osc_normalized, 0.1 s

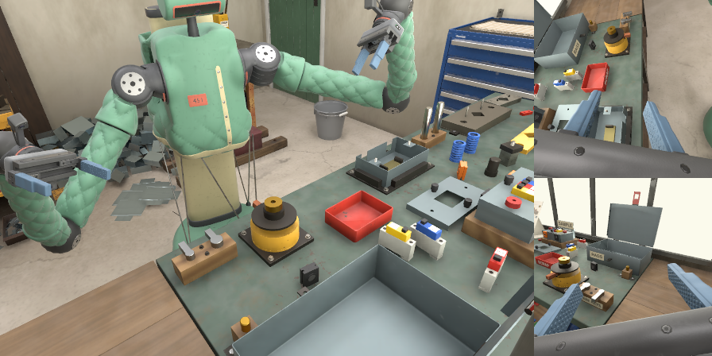R 732 -399 207, 78 62 -7, 61 -73 31, 110. L 613 316 266, 39 -71 -59, -89 -13 -43, 56. Base. Camera 1376 -282 539, -78 31 -54, 40 91 -6

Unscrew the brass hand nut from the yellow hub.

[0.000, 0.000, 0.000, 0.000, 0.000, 0.000, -1.00, 0.041, -0.072, 0.022, 0.103, -0.008, -0.045, -0.02, 0.000, 0.000, 0.000]
